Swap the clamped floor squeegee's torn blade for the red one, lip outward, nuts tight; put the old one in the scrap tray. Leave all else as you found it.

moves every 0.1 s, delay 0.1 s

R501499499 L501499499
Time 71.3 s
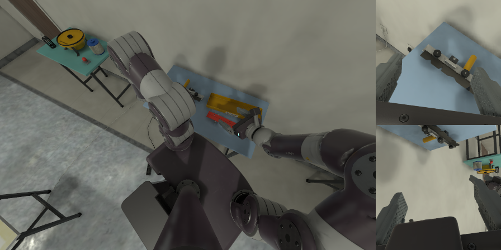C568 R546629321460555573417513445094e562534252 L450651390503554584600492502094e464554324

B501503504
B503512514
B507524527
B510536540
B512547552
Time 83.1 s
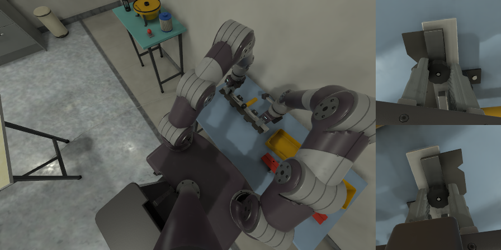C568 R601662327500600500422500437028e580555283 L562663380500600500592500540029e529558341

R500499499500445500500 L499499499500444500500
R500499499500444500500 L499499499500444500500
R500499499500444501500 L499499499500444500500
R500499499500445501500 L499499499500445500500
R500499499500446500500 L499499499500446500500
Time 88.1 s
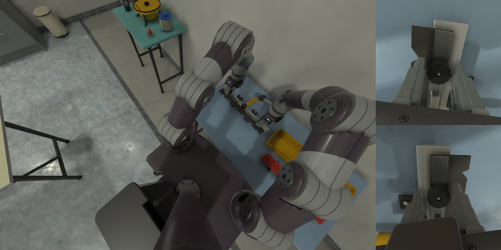C568 R601662327500600500427500432037e580556282 L562663380500600500589500546037e528558341

hold
R499499499500500500481 L500499499501500500481
hold
hold
hold
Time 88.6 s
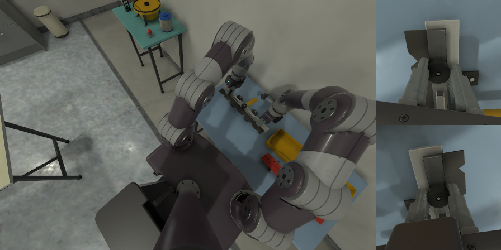C568 R601662327499600500420499440029e580556282 L562663380500600500593500537028e528558341

R500499499500496500500 L499499499500496500500
R500499499500478500500 L499499499500478500500
R500499499501458500500 L499499499500458500500
R500499499501450500500 L499499499500450500500
R500499499501448500500 L499499499500449500500
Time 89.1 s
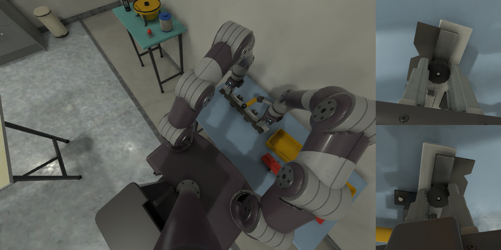C568 R601662327500600500452499412029e579556282 L562663380500600500570500572028e528558341

R500499499501448500500 L499499499500448500500
R500499499501448500500e501501500 L499499499500448499500e502498503
R500499499501448500500 L499499499500448499500
R500499499501448501500 L499499499500447500500
R500499499500448501500 L499499499500448500500
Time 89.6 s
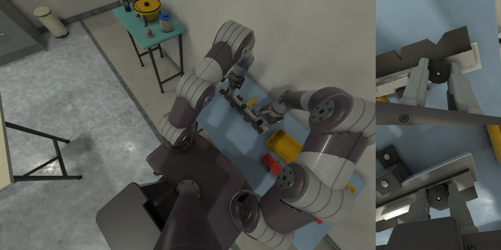C568 R601662327500600500547499412029e579556282 L562663380500600500479500598028e529558341

R500499499501448500500 L499499499500449500500
R500499499501449500500 L499499499500448500500
R500499499500448501500 L499499499500448499500
R500499499500448501500 L499499499500449499500
R500499499500448501500 L499499499500448499500
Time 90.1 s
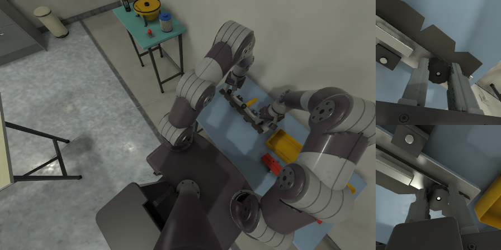C568 R601662327500600499599500489029e579556282 L562663380500600500407500537028e529558341

R500499499500448501500 L499499499500448499500
R500499499500448501500 L499499499500447499500
R500499499500448501500 L499499499500448499500
R499499499500448501500 L499499499500449499500
R499499499500448501500 L499499499500448499500
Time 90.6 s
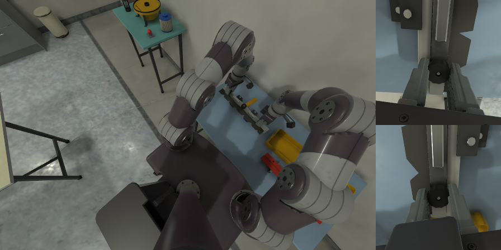C568 R601662327501600500564500577029e579556282 L562663380499600500417499444028e529558341

R499499499500448501500 L499499499500448499500
R499499499500448501500 L499499499500448499500
R499499499500448501500 L499499499500447499500
R499499499500449500500 L499499499500448500500
R499499499500452500500 L499499499500452500500
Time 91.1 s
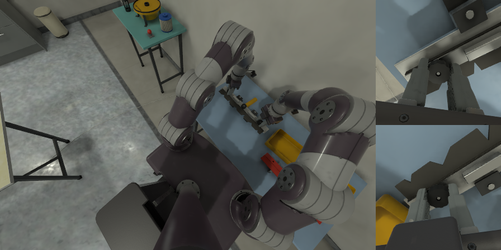C568 R601662327500600500481500598029e579556282 L562663380500600500492500400028e528558341

R499499499500469500500 L499499499500470500500
hold
L499499499500498500500
hold
hold
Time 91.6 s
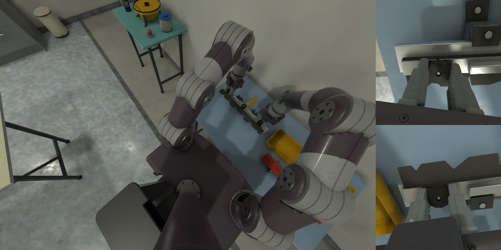C568 R601662327500600500439500579029e579556282 L562663380500600500538500407028e528558341

R499499499500500500510 L499499499500500500510
R499499499500500500508 L499499499500500500509
hold
hold
R500499499500504500500 L500499499500504500500
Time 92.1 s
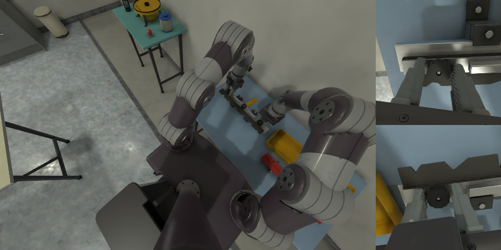C568 R601662327500600500439500579037e579556282 L562663380500600500538500407037e529558341

R500499499500522500500 L500499499501522500500
R500499499500541500500 L500499499501541500500
R500500499500550500500 L500499499500551500500
R500500499500552500500 L500499499500552500500
R500499499500552500500 L499499499500552500500
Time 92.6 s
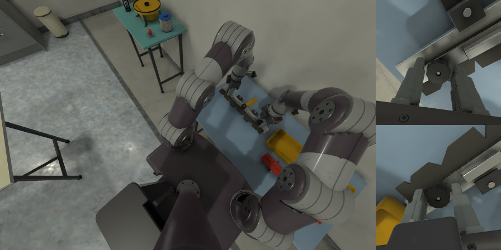C568 R601662327500600500496500600037e579556282 L562663380500600500477500403037e529558341

R500499499500552500500 L499499499500552500500
R499499498500551499500 L499499499500551500500
R499499498499552499500 L500499499500552500500
R500499499500552500500 L500499499500552500500
R500499499500552500500 L500499499500552500500
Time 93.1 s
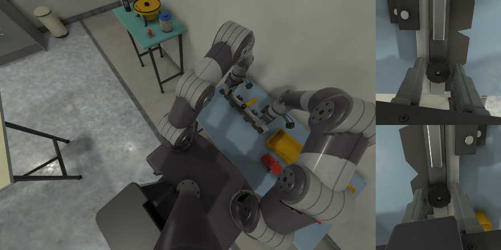C568 R601662327500600500581500559037e579556282 L562663380500600500406500465037e529558341

R500499499500552500500 L500499499500551500500
R499499499500552500500 L499499499500552500500
R499499499500552500500 L499499498501552500500
R500499499500552500500 L500499499501552500500
R500499499500551500500 L500499499500552500500
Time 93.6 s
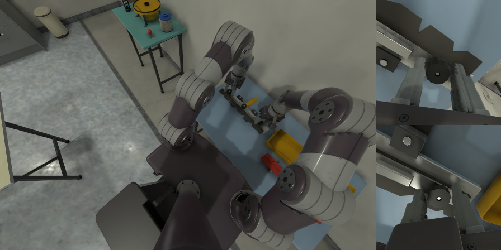C568 R601662327500600500597500474037e579556282 L562663380500600500414500551037e528558341

R500500499500551500500 L500499499500551500500
R500500499500551500500 L500499499500551500500
R499499499500552500500 L500499499501552500500
R499498499500553500500 L499499499501553500500
R500499499500552499500 L499499499500552500500
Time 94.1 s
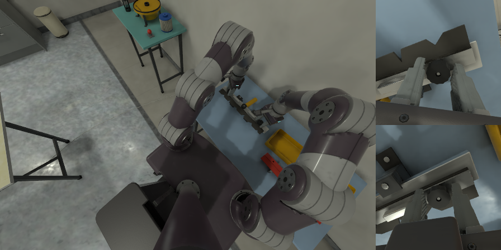C568 R601662327500600500524500403037e579557282 L562663380500600500504500600037e528558341

R500499499500552499500 L500499499500552500500
R500499500500551500500 L500499499501551500500
R500499499500552500500 L500499499501552500500
R500499499500548500500 L500499499500548500500
R499499499500530500500 L499499499500530500500
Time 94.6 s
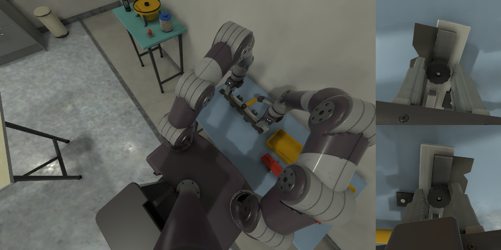C568 R601662327500600500433500426037e579557282 L562663380500600500585500553037e528558341

hold
hold
R500499499500500500481 L500499499500500500481
hold
hold
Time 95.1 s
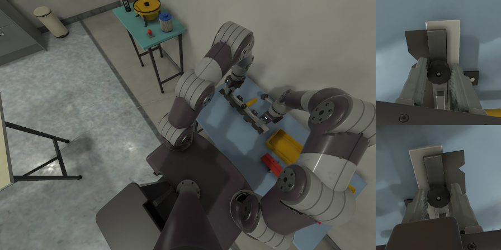C568 R601662327499600500420499439029e579557282 L562663380500600500593500537028e528558341

hold
R500499499500496500500 L499499498500496500500
R500499499501478500500 L499499498500478500500
R500499499501459500500 L499499498500459500500
R500499499501450500500 L499499498500450500500
R500499499501447500500 L499499499500447500500
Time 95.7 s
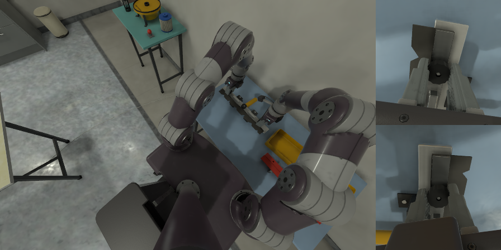C568 R601662327500600500443500418029e579557281 L562663380500600500577500564028e528558341

R500499499501448500500 L499499499500447500500
R500499499501449500500 L500499499500448500500
R500499499501448500500 L500499499500447500500
R500499499501448501500 L500499499500448500500
R500499499501448501500 L500499499500448500500
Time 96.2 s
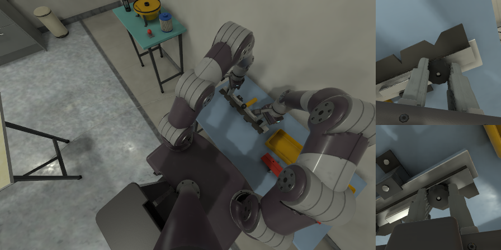C568 R601662327500600499537499407029e579557282 L562663380500600500489500599028e529558341

R500499499501448501500 L499499499500448500500
R500499499501448500500 L499499499499448500500
R500499499501448501500 L499499499499448500500
R500499499500447501500 L499499499500448499500
R500499499500447500500 L499499499500448499500
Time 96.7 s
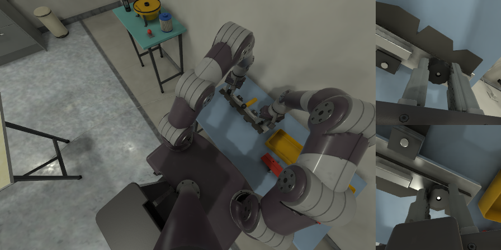C568 R601662327500600500598500479029e579557282 L562663380499600500411499546028e529558341

R500499499500448501500 L499499499500448499500
R500499499500448501500 L499499499500448499500
R500499499500448501500 L499499499500447499500
R500499499500449500500 L499499499500448499500
R500499499500448500500 L499499499500448499500
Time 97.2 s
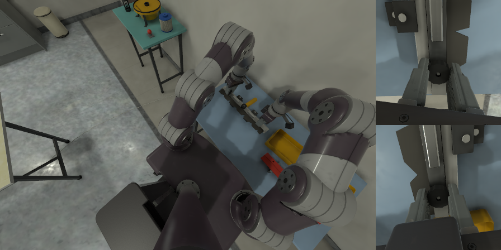C568 R601662327500600500571500570029e579557281 L562663380499600500412499452028e529558341

R500499499500448501500 L499499499500448499500
R499499499500448501500 L499499499500448499500
R499499499500449500500 L499499499500448500500
R499499499500448500500 L499499499500448500500
R499499499500452500510 L499498499500452500510
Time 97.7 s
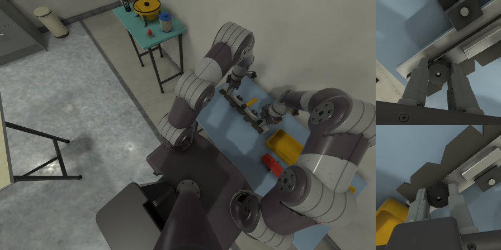C568 R601662327500600500482500598029e579557281 L562663380500600500492500400028e528559341

R499499499500470500508 L499499499500470500509
R500499499500489500500
L499499499500498500500
R500500499500504500500 L500498499500503500500
R500500499500522500500 L500498499501522500500
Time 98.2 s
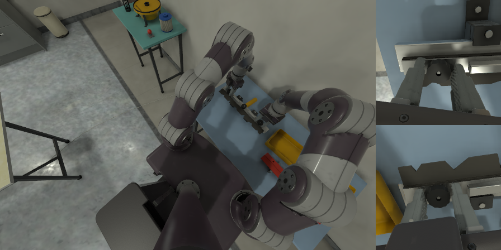C568 R601662327500600500439500579037e579557281 L562663380500600500538500407037e528559341

R499499499500541500500 L500499499501542500500
R499499499500550500500 L500499499500550500500
R500499499500552500500 L500499499500552500500
R500499499500552499500 L499499499500552500500
R500499499500552499500 L499499499500552500500
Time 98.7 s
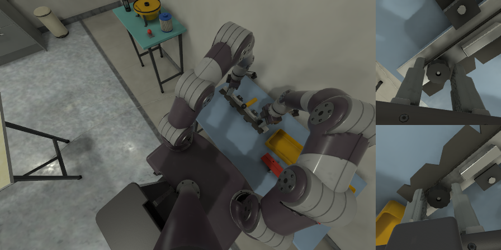C568 R601662327500600500506500600037e579557281 L562663380500600500468500405037e528558341

R499499499500552500500 L499499499500552500500
R500499499500553500500 L500499499500552500500
R500499499500552500500 L500499499500552500500
R500499499500552500500 L500499499500553500500
R499499499500552500500 L500499499500552500500
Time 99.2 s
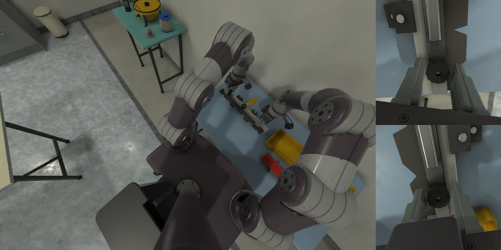C568 R601662327500600500586500551037e579557281 L562663380500600500403500474037e528558341

R499499499500552500500 L499499499500551500500
R500499499499552500500 L499499499500552500500
R500499499499552500500 L500499499501552500500
R500500499500552499500 L500499499501552500500
R499500498500551499500 L500499498500552500500
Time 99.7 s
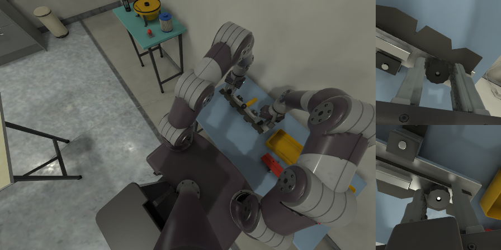C568 R601662327500600499590500456037e579557281 L562663380500600500425500566037e528558341

R499499498500552500500 L499499498500552500500
R500499499500552500500 L499499499501551500500
R500499499500552500500 L500499499501552500500
R499499499500551500500 L500499499500552501500
R499499499500552500500 L500499499500552501500
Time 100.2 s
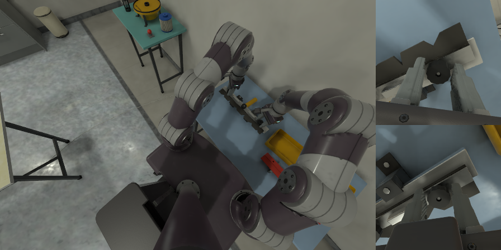C568 R601662327500600500513500401037e579557281 L562663380500600500514500599037e528558341

R500499499500552499500 L500499499500552500500
R500499499500552499500 L499499499500552499500
R499499499500548500500 L499499499501548500500
R500499499500531500500 L499499499501530500500
L500499499500510500500
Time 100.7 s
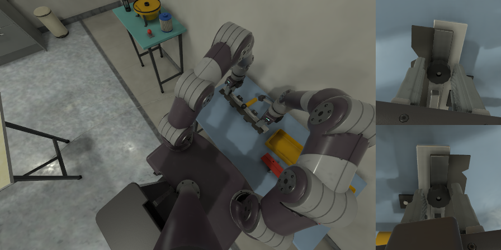C568 R601662327500600500427500432037e579557281 L562663380500600500589500546037e528558341

hold
L500499499500500500500
hold
R499499499500500500481 L499499499500500500481
hold
hold
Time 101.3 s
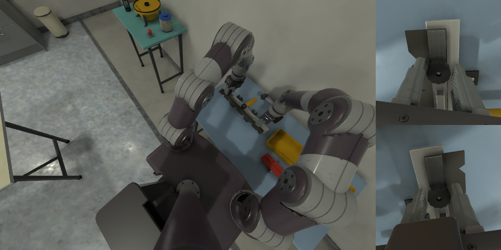C568 R601662327500600500421499439029e579557281 L562663380500600500593500537029e528559341

hold
R500499499501496500500 L499499498500496500500
R500499499501478500500 L499499498500478500500
R500499499501458500500 L499499498500458500500
R500499499501449500500 L499499499500448500500
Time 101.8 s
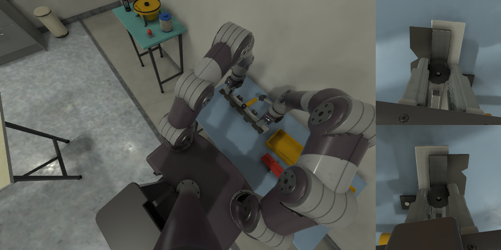C568 R601662327500600500436500423029e579557281 L562663380500600500582500557028e528558341

R500499499501447500500e502498503 L499499499500446500500e501502501
R500499499501447500500 L499498499500447500500
R500499499501448500500 L499498499500448500500
R500498499501447500500 L500498499500447500500
R500498499500447500500 L500498499500447500500
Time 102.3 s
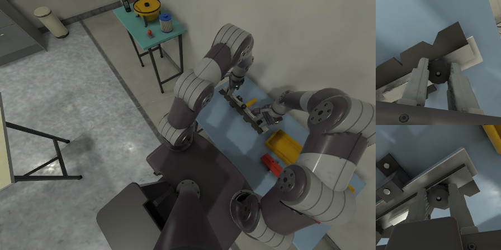C568 R601663327500600500530500405029e579557282 L562664380500600500497500600028e528559340

R500498499500447501500 L500498499500446500500
R500498499500448501500 L499498499500447500500
R500498499501447501500 L499498499500447499500
R500498499501447501500 L499497499500447499500
R500498499501446501500 L499497499500447499500
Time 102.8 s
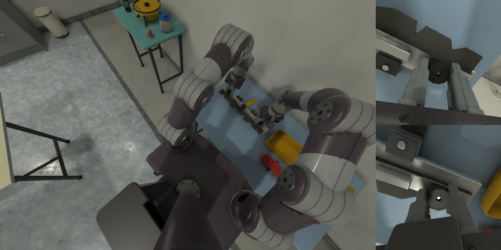C568 R601662327500600500596500474029e579557282 L562664380500600500414500551028e528559340

R500498499500447501500 L499497499500447499500
R500498499500448500500 L499497499500447499500
R500497499500447501500 L499497499500447499500
R500497499500447501500 L499497499500447499500
R500497499501446501500 L499497499500446499500
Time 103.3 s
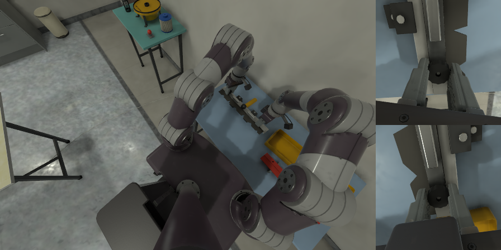C568 R601662327500600500575500567029e579557281 L562664379500600500410500456028e528559340

R500497499501446501500 L499497499500447500500
R500497499500447500500 L499497499500447500500
R500497499500447500500 L499496499500447500500
R500497499500448500500 L499496499500447500500
R500497499501447500500 L499496499500447500500
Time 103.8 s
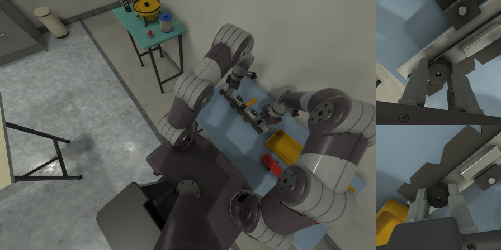C568 R601662326500600500484500599029e579557281 L562664379500600500489500401028e528559340

R500496499501450500500 L499496499500451500500
R500496499500469500500 L499499499500470500500
L499499499500489500500
hold
hold
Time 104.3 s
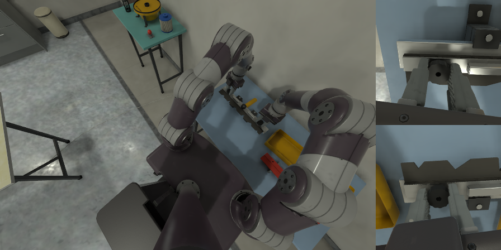C568 R601662327500600500433500574029e579557281 L562663380500600499545499411028e528559341

R499495499500509500500 L499495499501509500500
R499489499500519500500 L499490499501517500500
R499486499500523500500 L499487498500521500500
R499486498500525500500 L499486498500524500500
R498487498500526500500 L499487499500525500500
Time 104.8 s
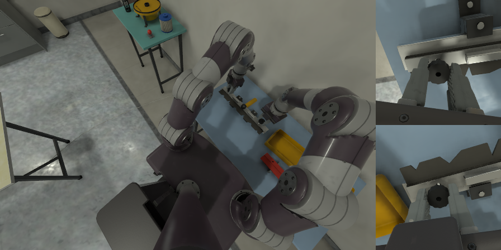C568 R601657327500600500455500589029e578555280 L562659380500600500521500402028e527557339

R496489497500527500500 L498489498500524500500
R490493492500529500500 L495491495500525500500
R483495487500533500500 L491492492500527500500
R474499481499539500500 L482497487500532501500
R469504477499542500500 L474501482500537501500
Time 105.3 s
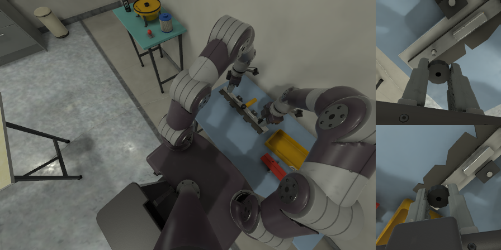C568 R596653323500600501511499599029e575550276 L559654377500600500472500404028e524553337

R469509477500545500500 L470505479500541500500
R473513480500545500500 L471507479500541500500
R480521485499545501500 L475511482500542501500
R487528490500544501500 L480517486500542501500
R494533494500542500500 L487524490500542501500
